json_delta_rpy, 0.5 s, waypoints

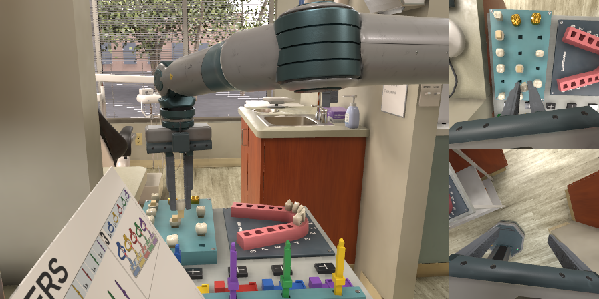R 476 -212 228, 0 0 -100, 0 -100 0, 128. L 658 419 71, 0 -1 -100, -77 -64 0, 19. Base. Camera 246 1055 374, 42 -87 -24, -90 -44 0

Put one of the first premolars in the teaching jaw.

{"right": {"position": {"x": 0.1, "y": -0.3, "z": -0.1}, "rotation": {"roll": 0.0, "pitch": -0.1, "yaw": 0.0}}, "left": {"position": {"x": -99.7, "y": -143.6, "z": 6.0}, "rotation": {"roll": 0.2, "pitch": 0.4, "yaw": 37.5}, "grip": 0.14}}
